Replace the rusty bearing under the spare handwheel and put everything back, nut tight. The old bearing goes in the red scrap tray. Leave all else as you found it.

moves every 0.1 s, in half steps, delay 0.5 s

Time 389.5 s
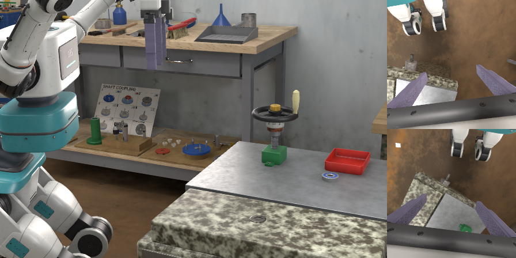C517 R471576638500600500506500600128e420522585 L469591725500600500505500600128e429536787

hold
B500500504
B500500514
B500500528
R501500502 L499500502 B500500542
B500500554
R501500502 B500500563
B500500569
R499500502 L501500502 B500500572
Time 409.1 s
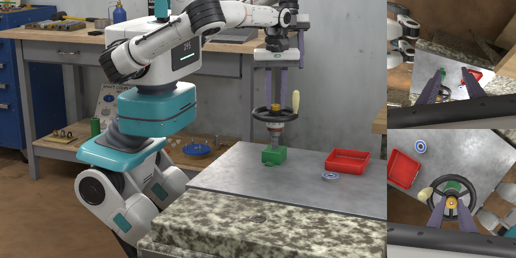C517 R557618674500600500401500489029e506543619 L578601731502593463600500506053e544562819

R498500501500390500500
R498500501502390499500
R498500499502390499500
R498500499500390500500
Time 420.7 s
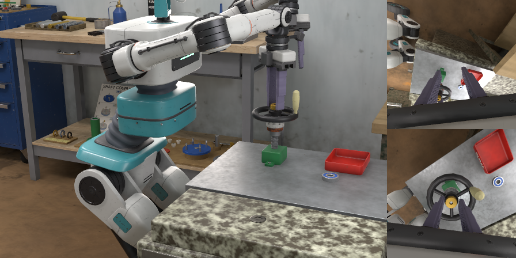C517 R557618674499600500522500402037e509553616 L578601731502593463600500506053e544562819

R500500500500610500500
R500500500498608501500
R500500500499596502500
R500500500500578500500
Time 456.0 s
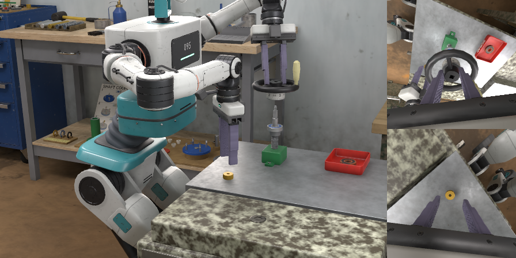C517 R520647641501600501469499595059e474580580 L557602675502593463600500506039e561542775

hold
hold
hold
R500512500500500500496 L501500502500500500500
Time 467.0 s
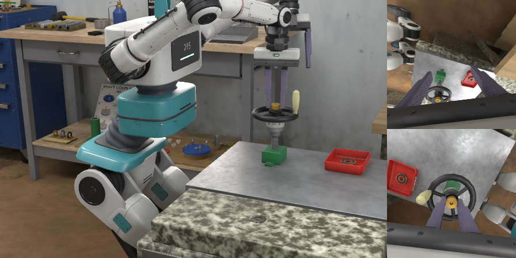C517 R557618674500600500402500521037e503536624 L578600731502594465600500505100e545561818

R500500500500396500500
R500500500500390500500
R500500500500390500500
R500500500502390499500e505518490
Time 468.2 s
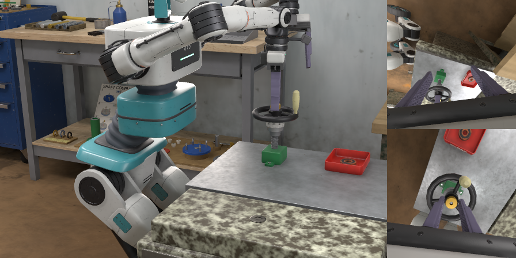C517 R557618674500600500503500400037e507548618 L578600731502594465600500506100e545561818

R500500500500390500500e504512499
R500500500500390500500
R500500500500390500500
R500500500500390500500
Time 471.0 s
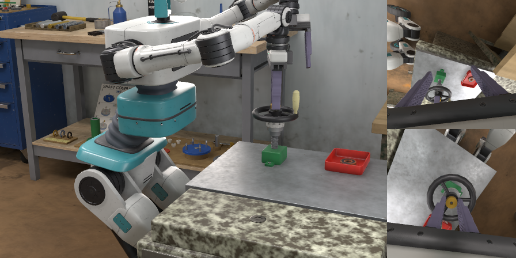C517 R557618674499600501525500597029e511561616 L578600731502594465600500506100e545561818

R500500500500610500500
R500500500500612500500
R500502500500612500500
R500502500501610502500
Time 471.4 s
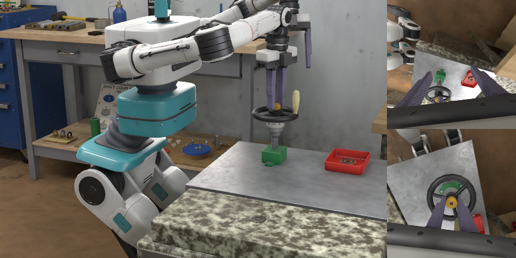C517 R557618674500600501588500547029e510558616 L578600731502594465600500505100e545561818

R499502498501610502500e493474506
R499502498500610500500
R500502500500610500500
R500502500501610502500
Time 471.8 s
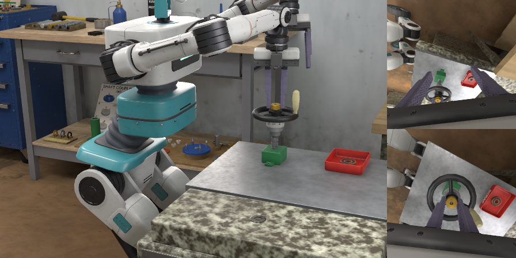C517 R557618674500600500594500466029e509554616 L578600731502594465600500506100e545561818

R500502500498610501500
R499502498498610501500
R499502498500610500500
R499502498500610500500
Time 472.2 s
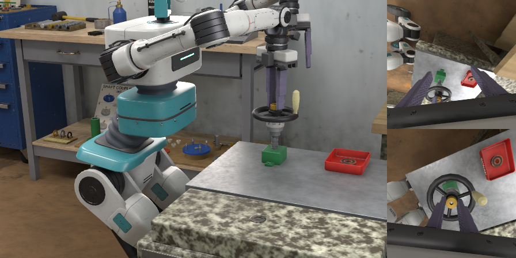C517 R557618674500600500538500408029e507549617 L578600731502594465600500505100e545561818

R500502500500610500500
R500502500498610501500
R500502500501610502500e491470519
R500502500500600500500
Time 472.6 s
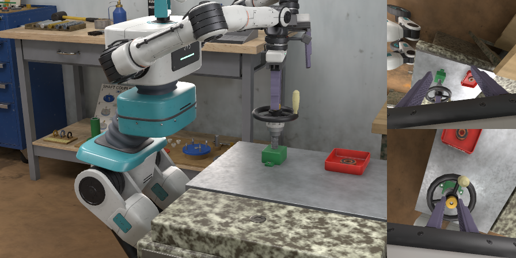C517 R557618674500600500457500410029e506544619 L578600731502594465600500505100e545561818

R499502498498584501500
R500502500498550501500
R500502500498518501500
L500500500
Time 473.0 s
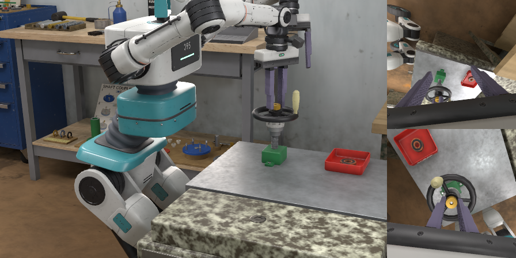C517 R557618674500600500404500471029e504539622 L578600731502594465600500505100e545561818

hold
R500500500500498500510
R500500500500498500508
hold
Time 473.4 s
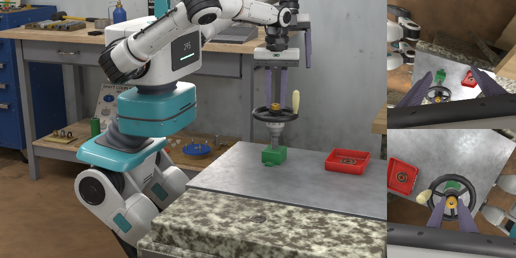C517 R557618674500600500402500521029e503536624 L578600731502594465600500506100e545561818

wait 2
R500500500
R500500500500494500500
R500500500500464500500
R500500500500430500500
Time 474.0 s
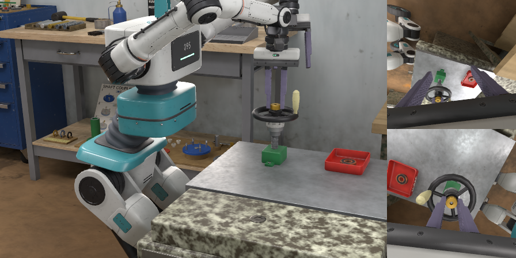C517 R557618674500600500402500521037e503536624 L578600731502594465600500505100e545561818

R500502500501408502500
R502500499500396500500
R502500499500390500500
R500500500500390500500
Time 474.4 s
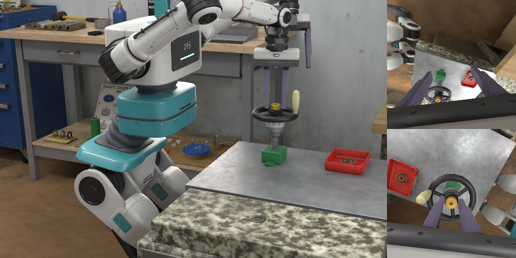C517 R557618674500600500400500510037e503536623 L578600731502594465600500506100e545561818

R500500500502390499500
R500500500502390499500
R500500500500390500500
R500500500500390500500
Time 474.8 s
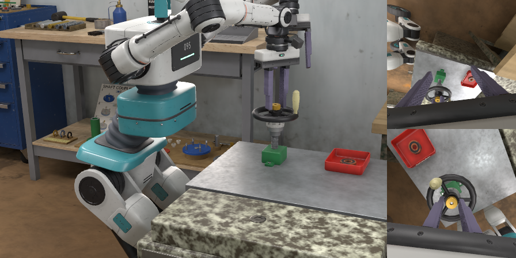C517 R557618674500600499421499438037e506542620 L578600731502594465600500506100e545561818

R500500500500390500500e505516494
R500500500500390500500
R498500501500390500500
R500502500502390499500
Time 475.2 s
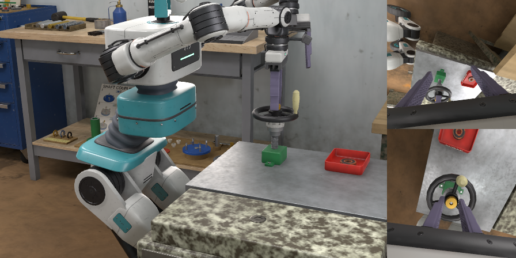C517 R557618674500600500493500400037e507548618 L578600731502594465600500505100e545561818

R500502500502390499500
R500500500500390500500
R500500500500390500500
R500500500500390500500
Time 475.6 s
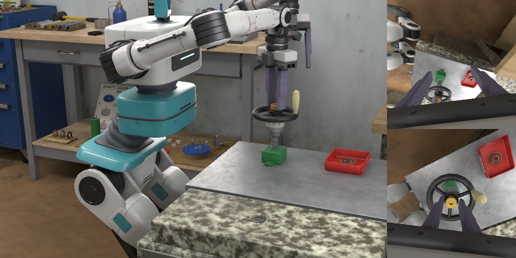C517 R557618674500600500569500427037e509552617 L578600731502594465600500506100e545561819

R500500500500390500500e505510503
R500500500500390500500
R500500500500390500500
R500500500500390500500
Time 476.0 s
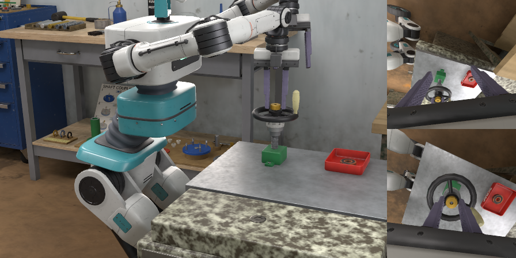C517 R557618674500600501600500502037e510557615 L578600731502594465600500506100e545561819

R500500500500390500500
R500500500500392500500
R500500500500400500500
R500500500500414500500
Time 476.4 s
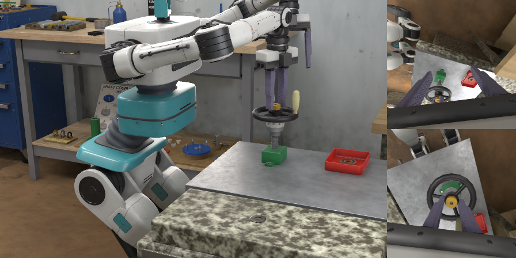C517 R557618674499600501566500575037e511560615 L578600731502594465600500506100e545561819

R498500501500450500500
R500502500500484500500
hold
R500500500500500500463
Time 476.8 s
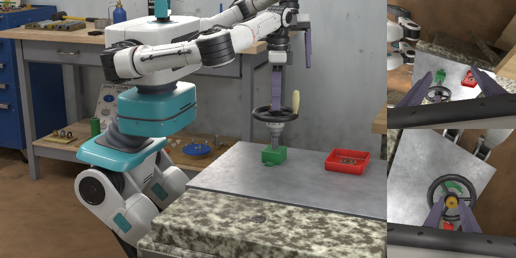C517 R557618674499600500492500600037e511563616 L578600731502594465600500506100e545561818

hold
hold
hold
R500500500500506500500
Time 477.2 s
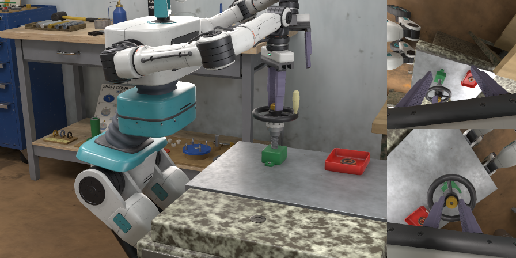C517 R557618674499600500469500595037e512564616 L578600731502594465600500505100e545561818

R500500500500536500500
R500500500500570500500e495486497
R500500500500594500500
R500500500498604501500
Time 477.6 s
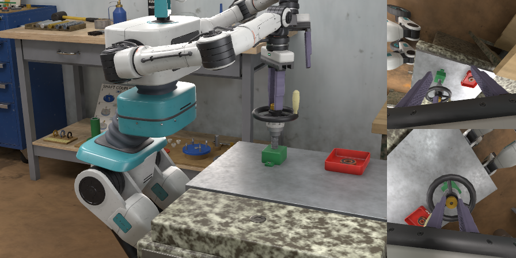C517 R557618674499600500469500595029e512564616 L578600731502594465600500506100e545561819

R500500500500608500500
R502500499500610500500
R502500499498612501500
R502500499498612501500
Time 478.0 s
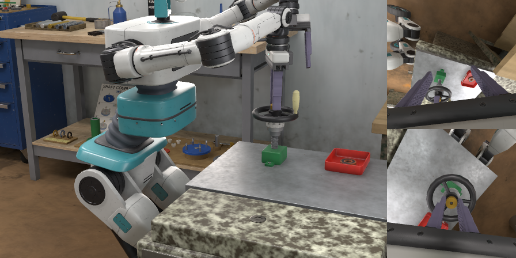C517 R557618674499600500515500599029e511561615 L578600731502594465600500505100e545561818

R499500498500610500500e494480500
R499500498500610500500
R499500498498610501500
R499500498498610501500
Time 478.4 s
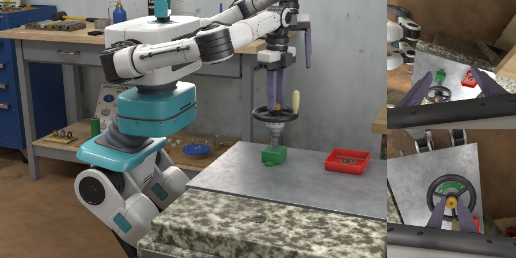C517 R557618674500600501583500556029e510559615 L578600731502594465600500505100e545561818

R499500498500610500500
R499500498500610500500
R499500498499610502500e494474508
R499500498499612502500
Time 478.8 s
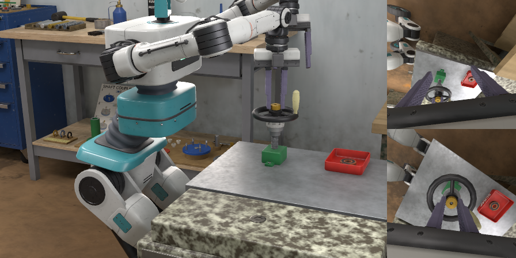C517 R557618674500600501597500476029e509555616 L578600731502594465600500506100e545561819

R499500498500612500500
R499500498500610500500
R499500498498610501500
R500500500498610501500
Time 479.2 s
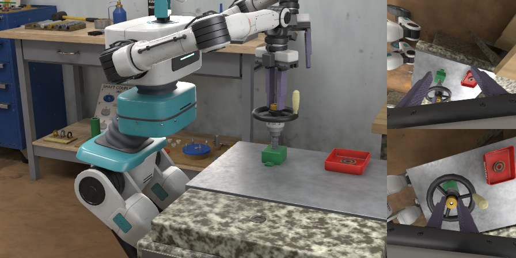C517 R557618674500600500548500412029e508551617 L578600731502594465600500505100e545561818

R500500500500610500500
R499500498500610500500e492472515
R499500498499610502500
R500500500499608502500
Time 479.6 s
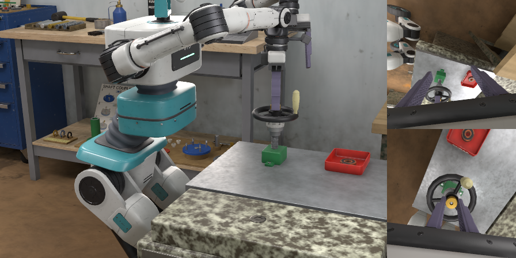C517 R557618674500600500467500406029e507546618 L578600731502594465600500505100e545561819

R500500500500600500500
R500500500498586501500
R500500500498550501500
R500500500500518500500
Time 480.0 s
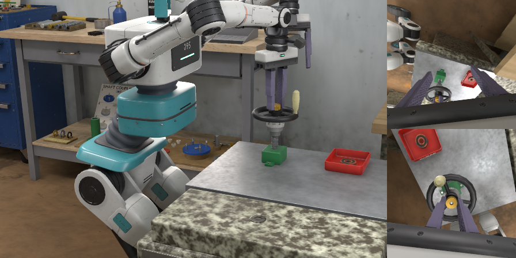C517 R557618674500600500408500461029e505541621 L578601731502594465600500506100e545561818

hold
hold
R500500500500498500510
R500500500500498500508
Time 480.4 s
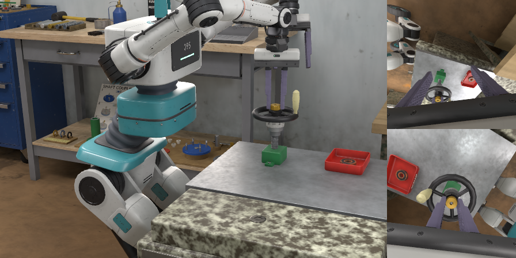C517 R557618674500600500402500520029e504537623 L578600731502594465600500506100e545561818

hold
hold
R500500500500494500500
R500500500500464500500
R500500500500430500500
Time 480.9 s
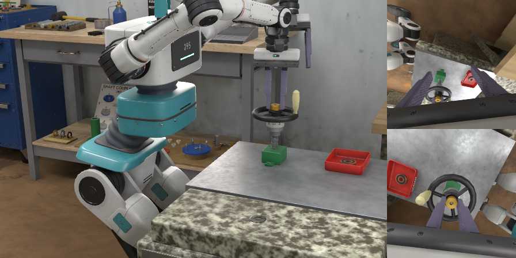C517 R557618674500600500402500521029e504537623 L578600731502594465600500505100e545561818

R500500500500408500500
R499500498500396500500
R500500500500390500500
R500500500500390500500
